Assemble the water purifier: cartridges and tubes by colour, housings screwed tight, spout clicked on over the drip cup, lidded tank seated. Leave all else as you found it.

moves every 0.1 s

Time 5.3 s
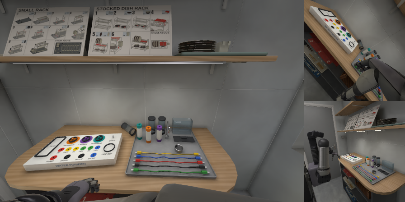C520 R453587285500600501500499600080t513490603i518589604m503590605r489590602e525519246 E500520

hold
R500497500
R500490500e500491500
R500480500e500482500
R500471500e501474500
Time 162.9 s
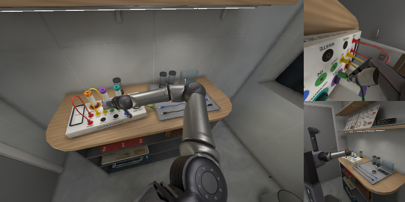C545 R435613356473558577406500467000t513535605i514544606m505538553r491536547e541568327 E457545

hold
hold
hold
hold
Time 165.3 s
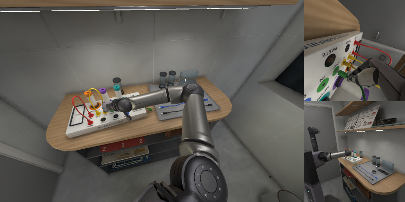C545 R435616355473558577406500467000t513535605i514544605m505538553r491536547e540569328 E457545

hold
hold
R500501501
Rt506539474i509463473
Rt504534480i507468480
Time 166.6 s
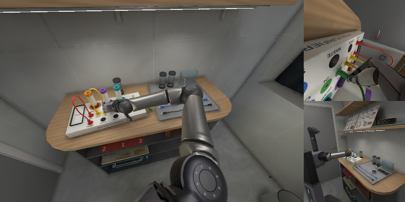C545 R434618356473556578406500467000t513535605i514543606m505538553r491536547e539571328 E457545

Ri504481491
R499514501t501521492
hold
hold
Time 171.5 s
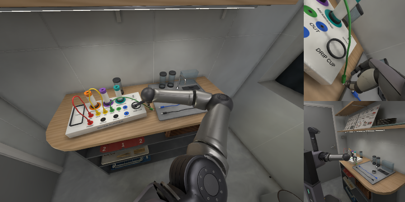C545 R494623364517599503482500598009t513524604i513555605m505537562r492534556e564574317 E457545

R499505506500510500500e491502507
R497512509500515501500e486501509
R496518509500515501500
R495520507500512501500
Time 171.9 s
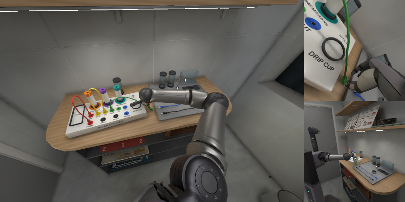C545 R494626366516599501494500600009t513524604i513555605m505537562r492534556e561574319 E457545

R495518503
R496512501
hold
hold
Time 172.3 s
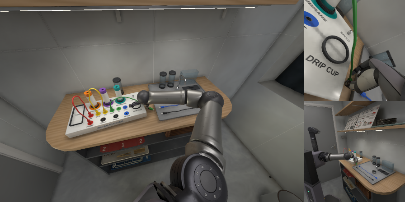C545 R493631367516599500500500600009t513524604i513555605m505537562r492534556e558574321 E457545

Rt500504500i500497500
Rt500505500i500496500
Ri500496500
Rt500504500i501496500
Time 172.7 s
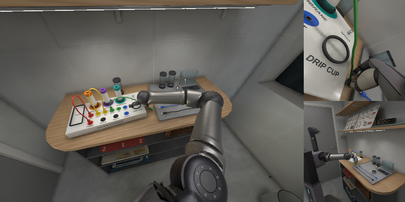C545 R493631367516599500500500600004t513528604i513551605m505537562r492534556e558574321 E457545

Rt500504500i501496500
Rt500504500i501496500
Rt500504500i500496500
Rt500505500i500495500
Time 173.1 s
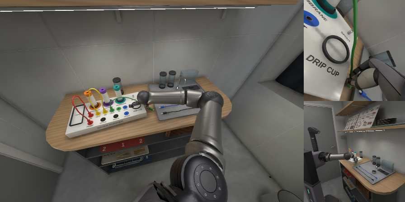C545 R493631367516599500500500600000t513531605i514548606m505537562r492534556e558574321 E457545

Rt500506500
R500499499t500508500i501494499
Rt500510499i501493498
Ri501495498
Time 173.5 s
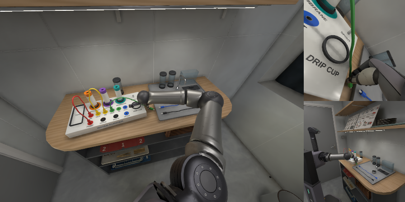C545 R493631367516599500500500600000t512533606i513548607m505537562r492534556e558574321 E457545

Rt502524491i504477490m500500499r500500499
Rt505539479i508462477m500500497r500500497
Rt508549466i512452463
Rm500500497
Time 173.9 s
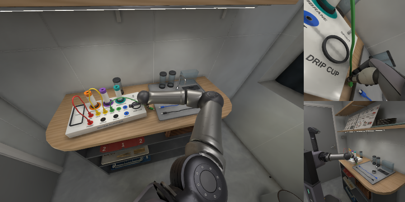C545 R493631367516599500500500600000t513535606i513548607m505537560r492534553e558574321 E457545

Rm500500497r500500498
Rr500500498
Rm500500497r500500498
Rr500500498
Rm500500498r500500498
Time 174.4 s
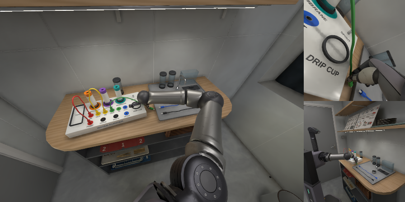C545 R493631367516599500500500600000t513536606i513549607m505537556r492534550e558574321 E457545

R499493499m500500498r500501498
R498483498500500501500m500500498r500501498
R492469496500499507500i512452463
R482457492498497516500m500501498r500501499
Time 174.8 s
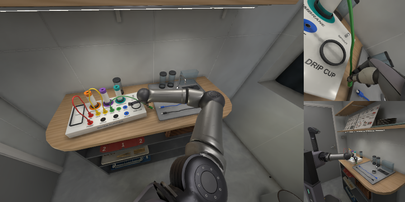C545 R492626367512599500500500600000t513536605i513549607m505537554r492535548e558573320 E457545

R470450488497494527500r500501499
R459449484496493535500
R451453482496492541500
R445459480496492544500
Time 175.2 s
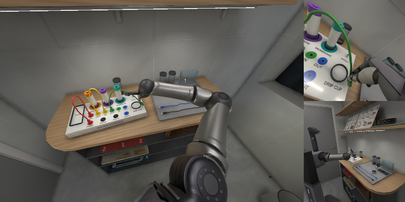C545 R478610362475597495491503600000t513536605i513549607m505538552r492536547e563572318 E457545

R440470480496491544500
R435484482496492542500
R436500489496493536500i512452463
R439515500497495526500
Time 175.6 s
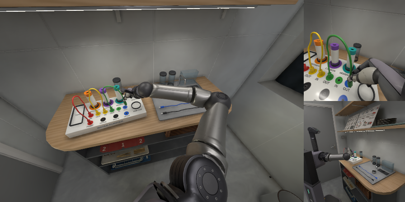C545 R456605357437576488482501598000t513536605i513549607m505538552r492536547e562572318 E457545

R451523508498496516500
R466525509
R482521507
R492513503
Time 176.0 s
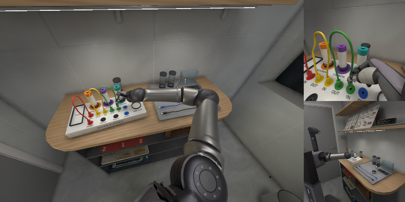C545 R445612359430570485479500598000t513536605i513549607m505538552r492536547e554573323 E457545

hold
hold
hold
Ri512452463
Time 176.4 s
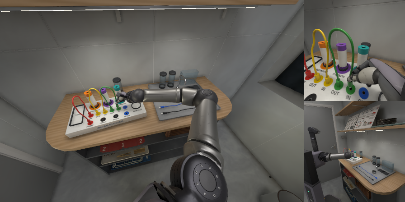C545 R445613360430570485479500598000t513536605i513549607m505538552r492536547e553573323 E457545

hold
hold
R499500498500500497500e499504501
R499501498501500494500e498501501
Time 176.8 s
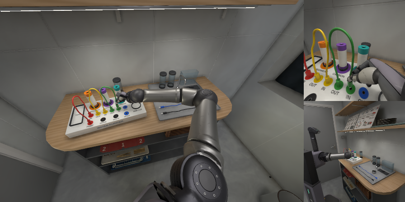C545 R445613360431570485479500598000t513536605i513549607m505538552r492536547e553573323 E457545

R499502498501500494500
R499502498
R500503499
R500504499
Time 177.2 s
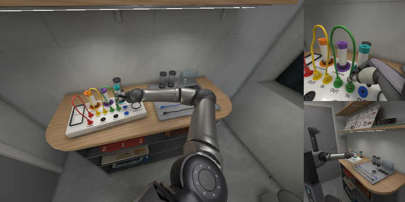C545 R445614360434574486479500598000t513536605i513549607m505538552r492536547e552573324 E457545

R501505499
R501504499i512452463
R501503499
hold
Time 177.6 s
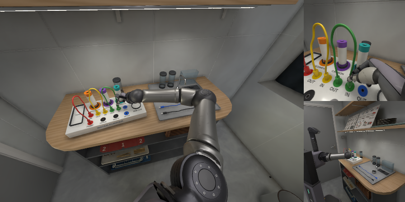C545 R445615360434573486479500598000t513536605i513549607m505538552r492536547e552574324 E457545

hold
hold
R500505500
R501509500
R501513500
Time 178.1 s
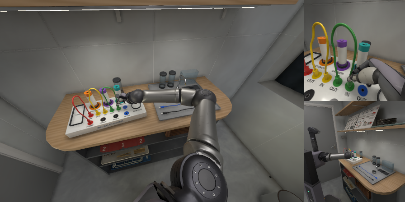C545 R445615360434573486479500598000t513536605i513549607m505538552r492536547e552574324 E457545

R500515500
R500517500i512452463
R499517500
R499516501
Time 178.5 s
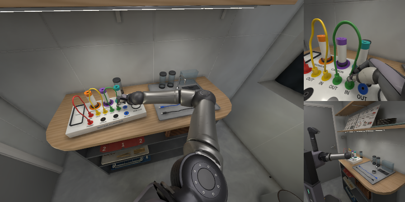C545 R445618360433573486479499598000t513536605i514549607m505538552r492536547e552575325 E457545

hold
hold
Rt507546469i511453465
hold
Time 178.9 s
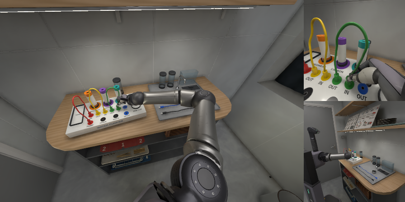C545 R445618361432572486479499598000t513536606i514549607m505538552r492536547e551575325 E457545

R499513500t507546468i511453464
Rt505542474i509457471
R499512501t504537480i507461477
R499514501t503533484i506465481
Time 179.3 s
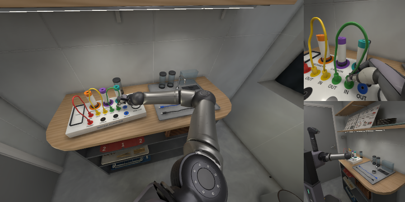C545 R445618361432572486479499598000t514535606i514548607m505538552r492536547e551575325 E457545

R499517502t503530486i506467484
R499521501t502529487i505470485
R499524502t502528488i505472486
R498523500t502524491i504476490
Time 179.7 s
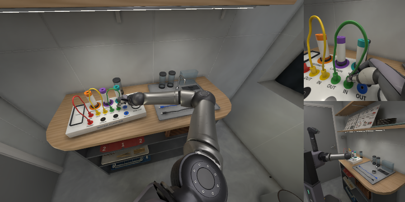C545 R445619362432572486479498598000t513534606i514547607m505538552r492536547e551575325 E457545

R498522500
R498518500
R498510499
R498503499
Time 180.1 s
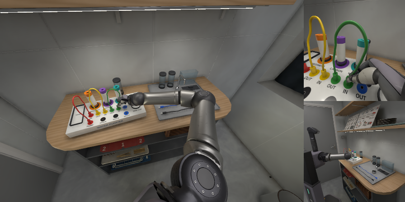C545 R446619362432572486479499598000t513534606i514547606m505538552r492536547e551575325 E457545

R497498498
R498498498t502524491
R498499498
R499501498
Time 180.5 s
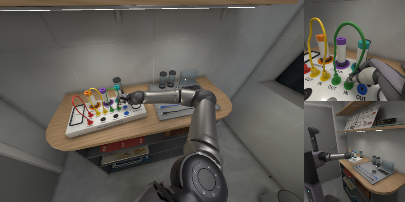C545 R446617360433573486479500598000t513534606i513547606m505538552r492536547e552574324 E457545

hold
hold
Rt502521492i504479491m500499501
R499501498t501509496i502490496m500499504r500499503
R500500498t500495498i500503498m500500506r500499504
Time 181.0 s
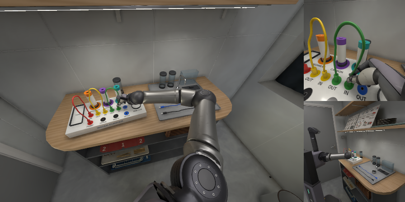C545 R446618360434573486479500598000t513533606i514548606m505537555r492535549e552574324 E457545

R501498499t500491499i499507499m500499508r500497506
R506492500t500489499i499508499m500498504r500498506
R513485502t500492499i499506499m500499503r500499504
R526477504t500497500i500502500m500500502r500501502
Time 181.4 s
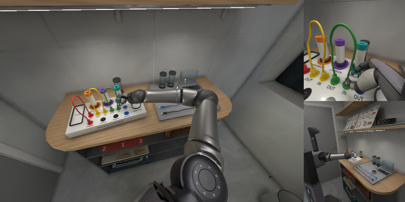C545 R448615360434574486479500598009t513523604i513555605m506536561r492533555e554574323 E457545

R539474506
R555481506500500501500
R567493503t500501500i500499500
R574506500500500502500
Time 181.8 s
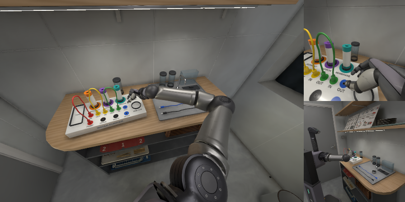C545 R466610362433573486479500598009t513524605i513555605m506536562r492534555e566575316 E457545

R577513498500500502500
R577517497500500502500e547517447
R577518497500500502500e540514446
R578519498e534515445
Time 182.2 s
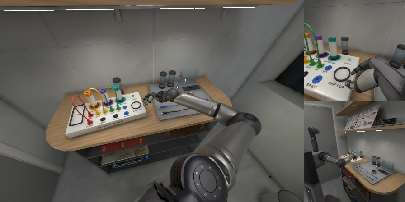C545 R490615362432571485479500598009t513524604i513555605m506536562r492534555e582581299 E457545

R578518498500500502500
R578519498500499502500
R576519497500499502500
R570520497500499502500
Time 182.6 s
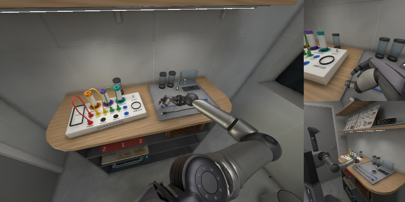C545 R516622361430570485479500598009t513524604i513555605m506536562r492534555e590588283 E457545

R562522497
R544523497500499501500
R526523497
R511516498
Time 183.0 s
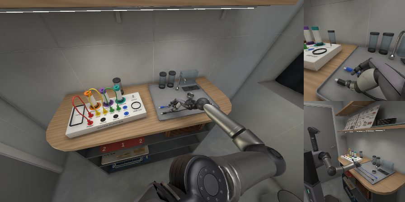C545 R530629360429569484478500598009t513524604i513555605m506536562r492534555e591594274 E457545

R503509499
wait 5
R498500500
hold
hold
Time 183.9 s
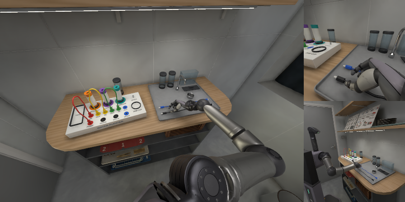C545 R530631360429569484478500598009t513524604i513555605m506536562r492534555e591595274 E457545

hold
R496507500
R494514499500499501500
R492519499
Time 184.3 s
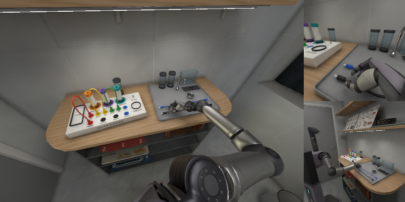C545 R529633360429569484478500598009t513524604i513555605m506536562r492534555e590595275 E457545

R492518499
R494512499
R496506499
hold
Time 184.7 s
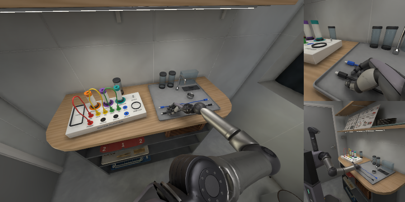C545 R528637360429568484477500597009t513524604i513555605m506536562r492534555e590597275 E457545

Rt500504500i500496500
Rt500505500
Rt500505500i500495500
Rt500505500i501495500
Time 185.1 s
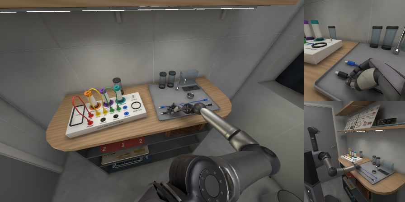C545 R528637360429568484477500597002t513529605i513550605m506536562r492534555e590597275 E457545

Rt500504500i501495500
Rt500505500i501495500
Rt500505500i500495500
Rt500506500i501494500
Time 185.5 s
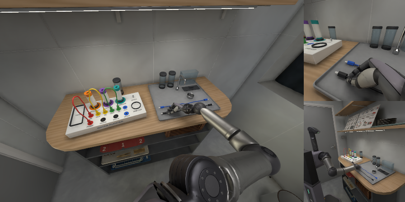C545 R528637360429568484477500597000t513532605i514546606m506536562r492534555e590597275 E457545

Rt500507499i501493498
Rt500509499i501492498
Rt501521492i503480492m500500499r500500499
Rt504537479i507466479m500500497r500500497
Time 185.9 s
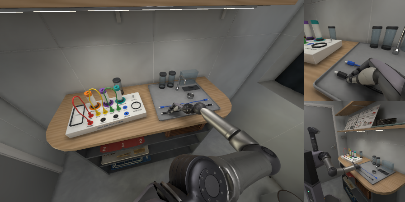C545 R528637360429568484477500597000t513533606i514543605m506536562r492534555e590597276 E457545

Rt508549466i511458464
Rm500500497
Rm500500497r500500498
Ri511458464r500500498
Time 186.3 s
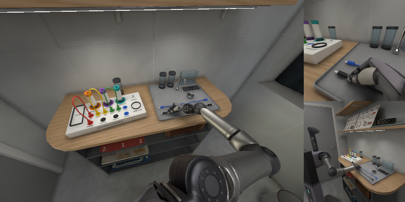C545 R528637360429568484477500597000t513535606i514544606m506536558r492534552e590597276 E457545

Rm500500497r500500498
Rr500500498
Rm500500497r500500498
R498494500r500501498
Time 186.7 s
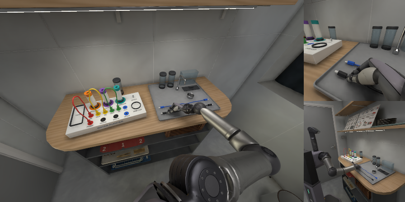C545 R528637360429568484477500597000t513535606i514544606m506536555r492534549e590597276 E457545

R496482500501499499500m500501498r500501498e501498500
R485469497506494499500
R469458493514487498500m500501499r500501499
R451452489523480497500i511457464
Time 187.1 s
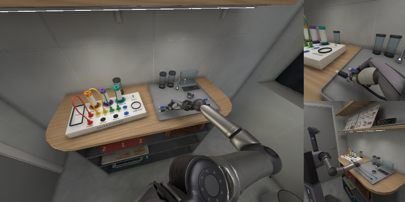C545 R523628359431570484470492595000t513535605i514544606m506538553r492536547e590596276 E457545

R438451486529475496500r500501499
R431452485533472495500
R428453483534471495500
R426455483535470494500
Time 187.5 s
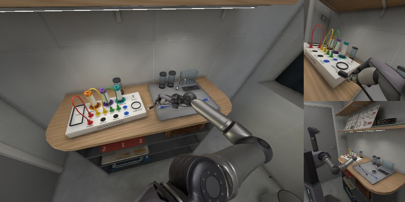C545 R502613355439579491442464574000t513535605i514544606m506538553r492536547e588594283 E457545

R424459482536471493500
R423465481538471491500
R423472480539472489500
R423480479539474487500i511457464
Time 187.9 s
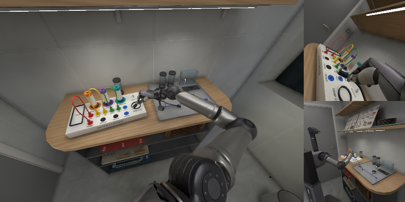C545 R478602350449586507420450532000t513536605i514544606m506538553r492536547e582587298 E457545

R424487479540476486500
R425494479540478484500
R426501479541479483500
R426506479541480482500
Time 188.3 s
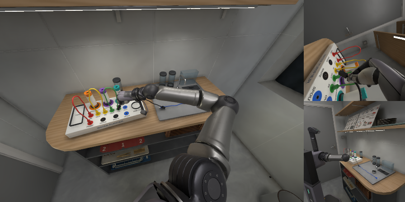C545 R455600344460585534409460490000t513536605i514544606m506538553r492536547e568574314 E457545

R427510480542481482500
R430516480541482483500
R435523482538484484500i511457464
R448528484531487487500
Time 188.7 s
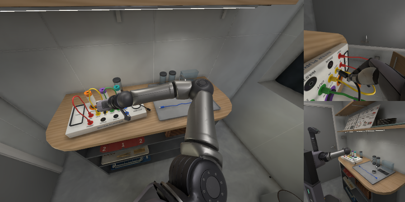C545 R433606340466571562409490461000t514536605i514544606m506538553r492536547e545562325 E457545

R466529490520491492500
R482523494511495496500
R494515497
R498507498
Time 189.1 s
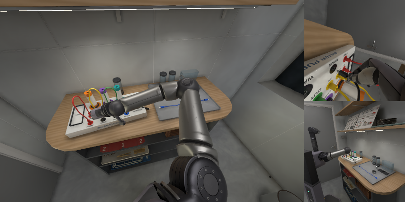C545 R426613338465564569411500455000t514536605i514544606m506538553r492536547e533562327 E457545

hold
Ri511457464
hold
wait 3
R501499498
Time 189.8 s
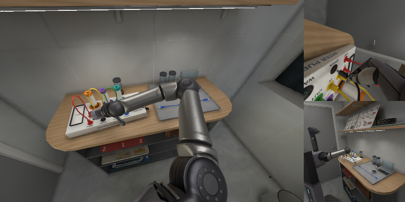C545 R426613338465564569411500455000t514536605i514544606m506538553r492536547e533563328 E457545

hold
Ri511457464
hold
hold
R503501496
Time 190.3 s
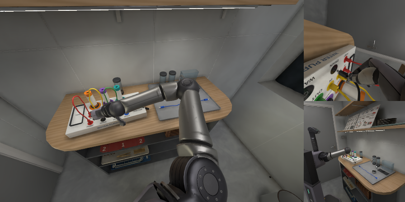C545 R427613338465564569411500455000t514536605i514544606m506538553r492536547e533563327 E457545

R507502493
R507503493
R504503495
R501504498i511457464
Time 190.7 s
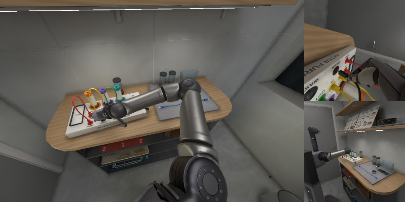C545 R428614336465564569411500455000t514536605i514544606m506538553r492536547e535564327 E457545

R500505499
R498504499
R495502500
R493501500
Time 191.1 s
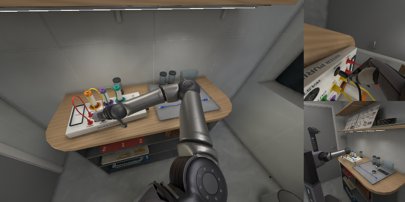C545 R428615336465564569411500455000t514536605i514544606m506538553r492536547e534565328 E457545

R492502501
R494502501
Ri511457464
hold
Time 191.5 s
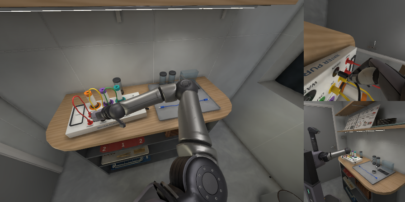C545 R426615337465564569411500455000t513536605i514544606m506538553r492536547e532564328 E457545

hold
R499501501t505541474i509461471
R499501502t504536480i508466478
Rt503532484i506469482
